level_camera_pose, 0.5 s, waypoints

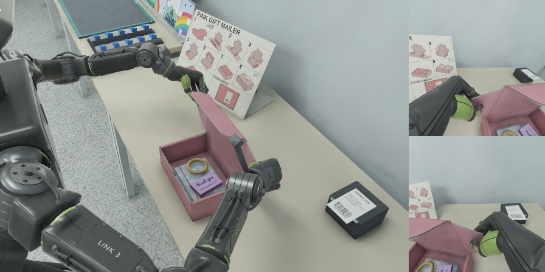R 128 747 712, -24 71 67, 94 -1 35, 0, tips 15 39 124, 21 53 124, 4 53 125, -12 53 122, -28 50 110. L -16 746 1017, 37 71 -60, -85 0 -53, 0, tips 15 -38 124, 21 -51 126, 4 -52 125, -13 -53 122, -28 -49 110. Base. Camera 1733, 0 66 75, 100 1 0
R532687428476571567594499535000t500500500i500500500m500500500r500500500l500500500 L496686504537571440415500447000t500500500i500500500m500500500r500500500l500500500 B500500500

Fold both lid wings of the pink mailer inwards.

R528687428491571570599500514000t501510497i500497499m500495498r500497499 L494687502548571449427500431000t501488496i499508497m500502499r501502499
